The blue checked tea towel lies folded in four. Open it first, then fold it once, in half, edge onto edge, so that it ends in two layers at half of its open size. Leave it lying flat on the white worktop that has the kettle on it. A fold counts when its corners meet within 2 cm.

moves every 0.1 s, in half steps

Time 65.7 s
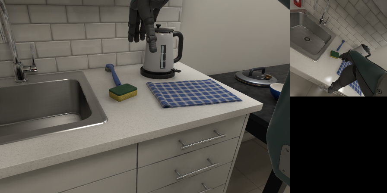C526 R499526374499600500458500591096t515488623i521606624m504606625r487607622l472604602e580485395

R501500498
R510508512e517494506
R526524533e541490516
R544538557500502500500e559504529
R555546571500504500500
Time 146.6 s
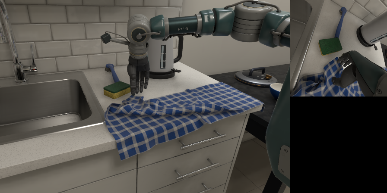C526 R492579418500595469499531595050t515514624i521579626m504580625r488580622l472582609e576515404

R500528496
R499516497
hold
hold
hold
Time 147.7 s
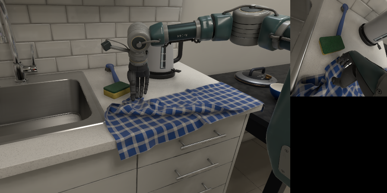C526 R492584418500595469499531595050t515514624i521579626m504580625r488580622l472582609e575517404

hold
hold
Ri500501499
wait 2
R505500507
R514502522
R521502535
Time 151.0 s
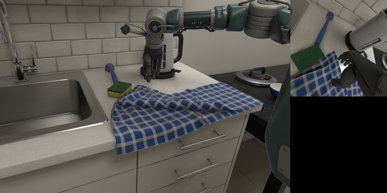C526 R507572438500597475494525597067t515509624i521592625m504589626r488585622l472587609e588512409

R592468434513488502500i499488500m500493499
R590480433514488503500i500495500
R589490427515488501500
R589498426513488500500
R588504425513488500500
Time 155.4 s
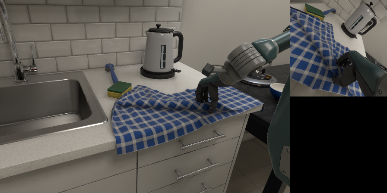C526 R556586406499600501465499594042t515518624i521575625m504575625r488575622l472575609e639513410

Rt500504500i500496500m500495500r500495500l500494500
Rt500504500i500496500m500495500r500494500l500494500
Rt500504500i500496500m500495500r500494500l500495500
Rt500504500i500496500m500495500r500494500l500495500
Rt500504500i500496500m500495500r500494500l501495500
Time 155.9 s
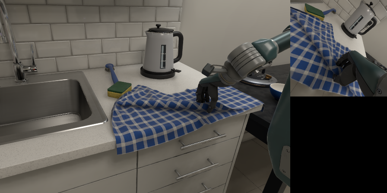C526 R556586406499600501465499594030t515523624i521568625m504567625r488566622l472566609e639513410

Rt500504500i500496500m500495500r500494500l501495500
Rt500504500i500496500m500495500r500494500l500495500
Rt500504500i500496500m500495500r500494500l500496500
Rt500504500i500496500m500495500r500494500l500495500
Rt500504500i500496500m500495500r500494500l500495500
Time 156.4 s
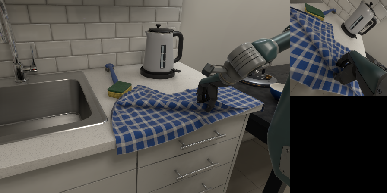C526 R556586406499600501465499594017t515529624i521562625m504559626r488557622l472559609e639513410

Rt500505500i500496500m500495500r500494500l500495500
Rt500505500i500496500m500494500r500494499l500495500
Rt500505500i500496500m500494500r500494499l500495500
Rt500505500i500495500m500494500r500495500l500495500
Rt500505500i500495500m500494500r500496500l500496500
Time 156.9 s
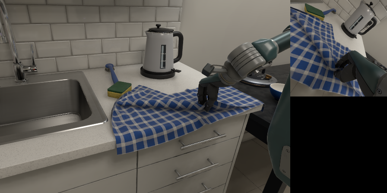C526 R556586406499600501465499594004t515535625i521557626m504551626r488549622l472551609e639513410

Rt500505500i500495500m500495500
Rt500506500i500494500
Rt500507499i500492499
Rt501509499i500491497m500499499
Ri499493498m500498499
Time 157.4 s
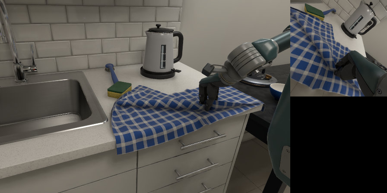C526 R556586406499600501465499594000t514537626i522554627m504548626r488547621l472549609e639513410

Rt502514496i499490497m501496498
Rt503520492i498487495m501494497
Rt503522491i498485494
hold
Ri498486495
hold
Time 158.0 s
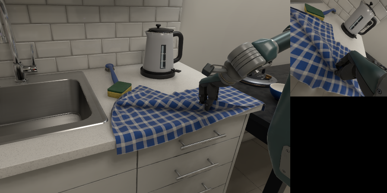C526 R556586406499600501465499594000t513538625i522553626m504548626r488547621l472549609e639513410

hold
hold
hold
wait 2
R498496499
R497474512498506499500
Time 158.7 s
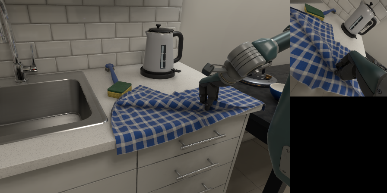C526 R556585407499600501465499594000t513538625i522552626m504548626r488547621l472549609e639513410

R494452530498514499500e508466493
R490444548500518500500
R486452560500520500500
R482466569500522500500
R481478575500522500500
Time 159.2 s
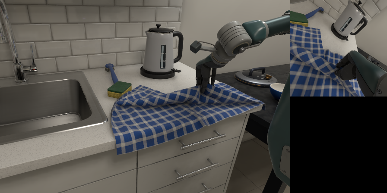C526 R553574422499600500482500598000t514539625i522551626m504549626r488547621l472549609e638506409

R479490576500520500500
R479502576500520500500
R479512570500518500500
R480520564502514501500
R484522552502510501500
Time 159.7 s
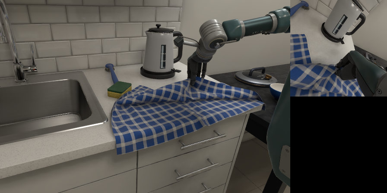C526 R548576440499600499497501600000t514539625i522551626m504549626r488547621l472549609e631508411

R487518540502508501500
R491510522
hold
hold
hold
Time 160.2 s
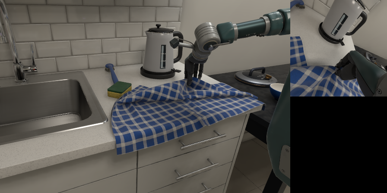C526 R547578445499600500499500600000t514539625i522551626m504549626r488547621l472549609e628510412

hold
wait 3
R497510505
R495522515
R493528519
R494522517e488506503
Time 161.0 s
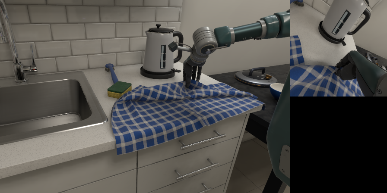C526 R546583448499600500499500600000t514539625i522551626m504549626r488547621l472549609e627512412

R496512509
hold
hold
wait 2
Rt503518493i499491496m500495497r499502500l500501500
R498498499t502505497i499503500m500507499r499512501l498509501
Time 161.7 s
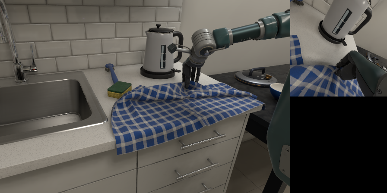C526 R546584449499600500499500600000t514539625i522551626m504549626r488547621l472549609e626512412

R499498502t502487500i499516501m500523502r499522501l498519501
R498500504t501480500i499522499m501523500r499524500l501525500
R497500505t501478501i500521499m501517499r501516499l503514500
R497500507t500488500i500511499m500508498r501509499l502509499
R496498513t500496500l500504499
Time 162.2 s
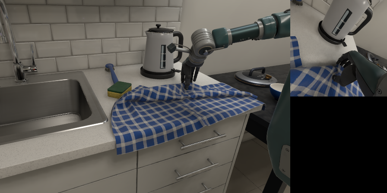C526 R546584451499600500499500600039t515520625i521575625m504573625r487573621l473573610e626512413

R497494521
R497470521
R496448513l500501500
R497454505
hold
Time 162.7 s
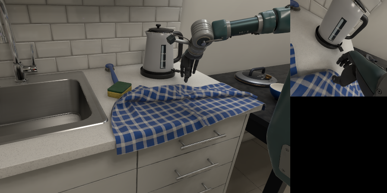C526 R545577455499600500499500600041t515519625i521575625m504574625r488575621l472577609e625510412

hold
R498498499
hold
R511490496t500495500i500505500m500505500r500505500l500506500
R534474494500498500500t500490500i500510500m500510500r500510500l501508500
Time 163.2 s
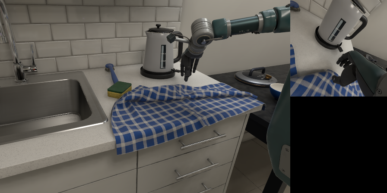C526 R546576456499600500499500600042t515518625i521575625m504575625r488576621l472578609e626509412

R560460491500494500500i500509500
R579456487500492500500
R591466482501492498500l500503500
R595482477501492498500
R597496474501492498500
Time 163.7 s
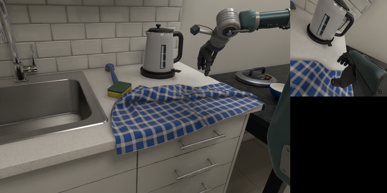C526 R565568452500600501493499600060t515509625i521584625m504584625r487585621l473587609e647508406

R600504473500492500500
R598504472500492500500
R595504473500492500500
R590504475500492500500
R583504476500492500500
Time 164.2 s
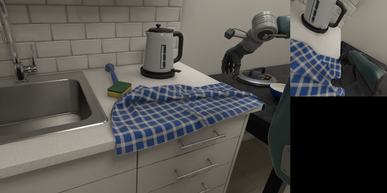C526 R590569446499600501486499599060t515509625i521584625m504584625r487585621l473587609e672515392

R573504478501494498500
R565504480501496498500
R547502485500496500500
R522500491500498500500
hold
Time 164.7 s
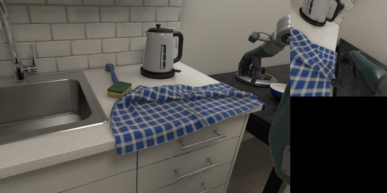C526 R604570441499600501482499598060t515509625i521584625m504584625r487585621l473587609e684521380

R496498498
hold
R499500497
R498512495
R497524492
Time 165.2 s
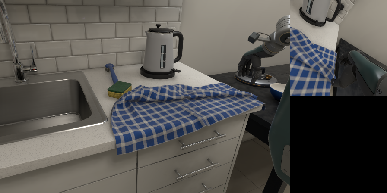C526 R604571441499600501482499598060t515509625i521584625m504584625r487585621l473587609e684521380

R497528492498500499500
R499524493
R498516495
hold
hold
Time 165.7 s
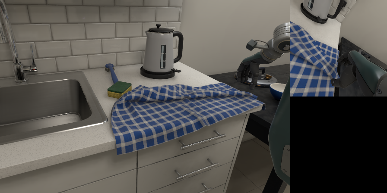C526 R604576440500600500482500598060t515509625i521584625m504584625r487585621l473587609e684522380

hold
R499514497
R498532499
R498540499
R497534496
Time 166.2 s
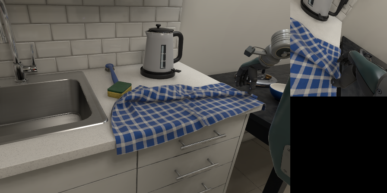C526 R604582441500600500482500598060t515509625i521584625m504584625r487585621l473587609e683523381

R497528496e500498500
R498522495
R498512499
hold
hold
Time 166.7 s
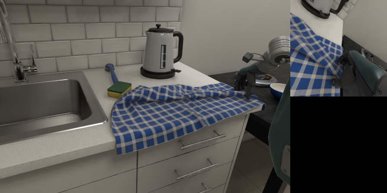C526 R603586440500600500482500598060t515509625i521584625m504584625r487585621l473587609e683523382

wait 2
Rt500504500i500496500m500495500r500495500l500495500
Rt500505500i500495500
Rt500505500i500495500m500495500r500495500l500495500
Rt500504500i500495500m500495500r500495500l500495500
Rt500504500i500495500m500495500r500495500l500495500
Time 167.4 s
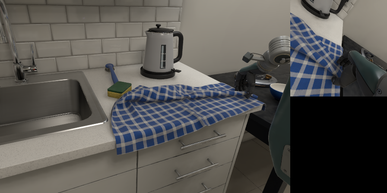C526 R603586440500600500482500598048t515515625i521578625m504577625r488578621l473580609e683523382

Rt500504500i500495500m500495500r500495500l500495500
Rt500504500i500495500m500495500r500495500l500495500
Rt500504500i500495500m500495500r500495500l500495500
Rt500504500i500495500m500495500r500495500l500495500
Rt500505500i500495500m500495500r500495500l500495500
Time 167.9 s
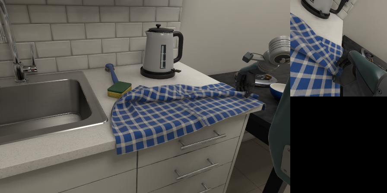C526 R603586440500600500482500598035t515520625i521570625m504570625r488570621l473572609e683523382

Rt500505500i500495500m500495500r500495500l500495500
Rt500505500i500495500m500495500r500495500l500495500
Rt500505500i500495500m500495500r500495500l500495500
Rt500505500i500495500m500495500r500495500l500495500
Rt500506500i500494500m500495500r500495500l500495500
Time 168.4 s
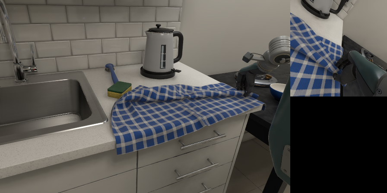C526 R603586440500600500482500598020t515528625i521563626m504562626r488563621l473564609e683523382

Rt500506500i500494500m500494500r500495500l500495500
Rt500506500i500494500m500494500r500495500l500495500
Rt500506500i500494500m500494500r500495500l500495500
Rt500506500i500494500m500494500r500495500l500495500
Rt499507499i500493499m500494499r500495500l500495500
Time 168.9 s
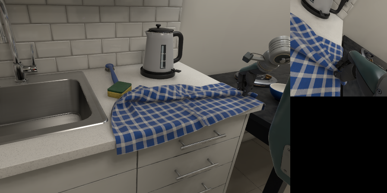C526 R603586440500600500482500598005t516535625i521555626m504554626r488555622l472556609e683523382

Rt499507499i500493499m500493499r500495500l500495500
Rt500508499i500493498m500494499r500495500l500495500
Rt500506499r500495500l500495500
Rt501510497i499494498m501498499r500496500
Rt502517495i499490497m501496498
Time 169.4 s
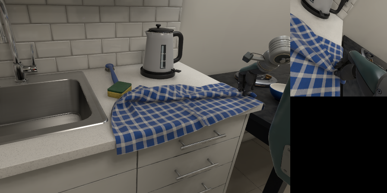C526 R603586440500600500482500598000t514537625i521552626m504549626r487548622l472549609e683523382

Rt503522492i498487495m501495497
hold
Rt503523491m500494497
hold
hold
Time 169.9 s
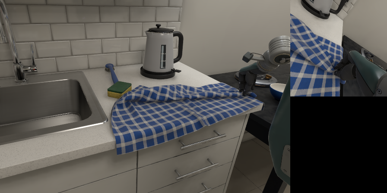C526 R603586440500600500482500598000t513536625i520550625m503549625r487547622l472549609e683523382

hold
hold
hold
hold
hold
R495476502
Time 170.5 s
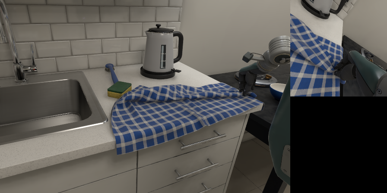C526 R603586440500600500482500598000t513536625i520550625m503549625r487547622l472549609e683523382

R488454510
R481442522500500500500
R476448531
R472452540
R470458543
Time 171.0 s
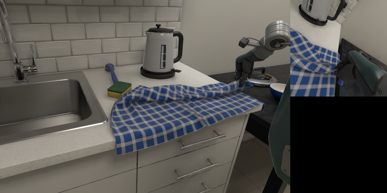C526 R599574447500600500482500598000t513537625i520550625m503549625r487547622l472549609e678519386

R472464540500500500500e469474527
R476470535e471478524
R486480520e482488514
R493492505e493498505
Re500502500
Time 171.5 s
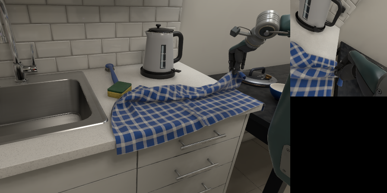C526 R594568455500600500482500598000t513537625i520550625m503549625r487547622l472549609e673514391

hold
hold
hold
R485494526
R469490554
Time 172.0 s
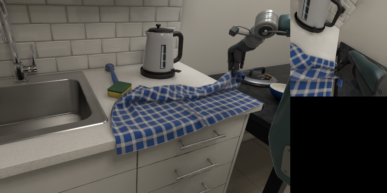C526 R593568458500600500482500598000t513537625i520550625m503549625r487547622l472549609e672514392

R455486574
R454488577e435480542
R453494579e429482541
R454504580500500500500
R455518578
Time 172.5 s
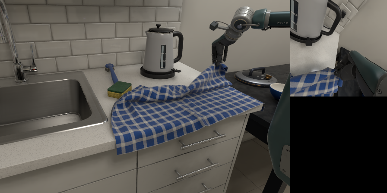C526 R582567479500600499482501598000t513537625i520550625m503549625r487547622l472549609e654510403

R456526577
R458536573501500503500
R460540569
R467546559
R469544550
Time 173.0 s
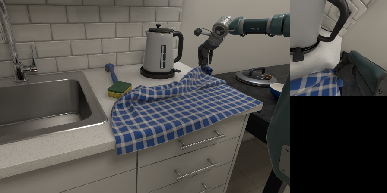C526 R573577497499600499482501598000t513537625i520550625m503549625r487547622l472549609e635516411

R476540540
R481532531
R489518517
R494506504
hold
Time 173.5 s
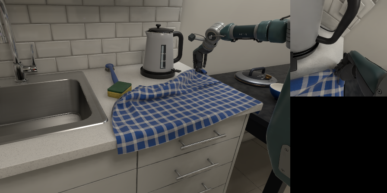C526 R569582503499600500482500598000t513537625i520550625m503549625r487547622l472549609e625521414

hold
hold
hold
hold
hold
